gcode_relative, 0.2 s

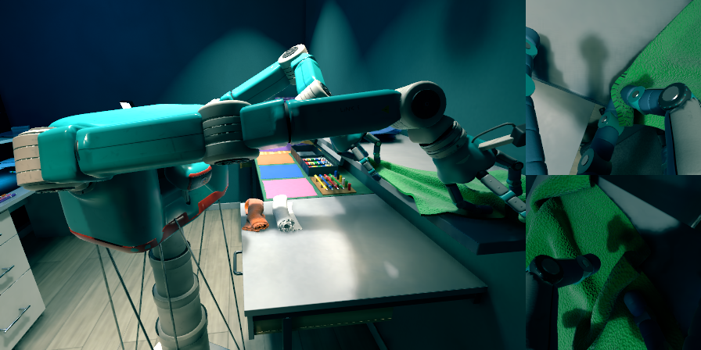R 757 -34 1100, 70 16 -70, -68 -16 -71, 32, tips 0 -23 124, 96 0 109, 0 22 123, -93 0 112. L 554 146 1088, 63 21 -75, 74 11 66, 0, tips 0 17 122, 75 0 122, 0 7 122, -75 0 122. Base. Camera 563 -556 1298, -37 87 -33, 92 38 -3

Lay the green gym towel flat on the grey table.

T1 G91 G1 X0.0 Y0.0 Z0.0 A0.0 B0.0 C0.0 S36.5
